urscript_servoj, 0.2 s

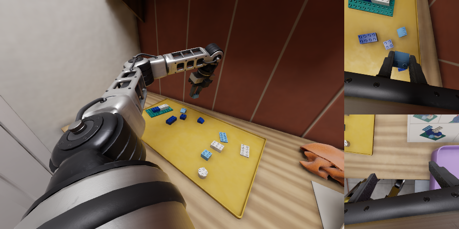R joints -22 142 56 129 -52 58 32, 327 -91 247, 27 22 -94, 64 -77 0, 110. L joints 107 68 -98 79 -108 103 99, 456 534 167, -1 38 -92, 100 3 0, 30. Torso joints 326. Base. Head 62 34. Camera 81 79 418, 39 74 -56, 88 -47 0
servoj([-0.3924, 2.4709, 0.9799, 2.2539, -0.9158, 1.0078, 0.5667]) # right
rq_move(0) # right
servoj([1.8699, 1.1852, -1.7168, 1.3845, -1.8763, 1.7964, 1.7278]) # left
rq_move(184) # left
set_torso([0.326])
set_base([0.000, 0.000, 0.0000])
set_head([1.0848, 0.5886])

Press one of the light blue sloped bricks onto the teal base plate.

servoj([1.8645, 1.2928, -1.7133, 1.3813, -1.9150, 1.7600, 1.6315]) # left
rq_move(255) # left
set_base([0.000, 0.000, -0.0003])
